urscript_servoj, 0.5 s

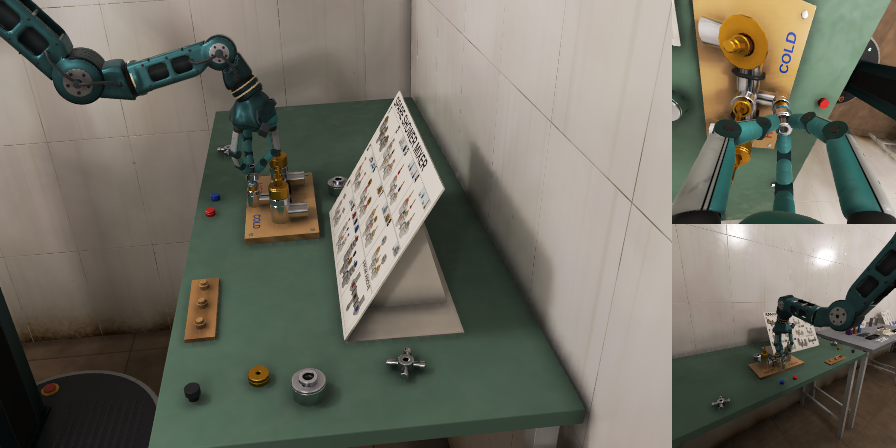R joints -7 29 73 -12 -72 -158, 570 47 960, -14 4 -99, -96 24 14, 14, tips 0 -15 151, 13 7 153, -14 8 152. Torso joints 827. Base. Camera 696 -1232 1544, 3 86 -50, 100 -6 -5
servoj([-0.1230, 0.4996, 1.2783, -0.2026, -1.2609, -2.7582])
rq_move(231)
set_thumb([0.000, -0.015, 0.151])
set_index([0.013, 0.007, 0.153])
set_middle([-0.014, 0.008, 0.152])
set_torso([0.827])
set_base([0.000, 0.000, 0.0000])

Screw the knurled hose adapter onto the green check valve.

servoj([-0.1398, 0.4682, 1.2944, -0.2378, -1.2251, -2.7378])
rq_move(226)
set_thumb([0.000, 0.008, 0.137])
set_index([-0.018, -0.011, 0.128])
set_middle([0.019, -0.009, 0.127])
set_base([0.000, 0.000, -0.0004])
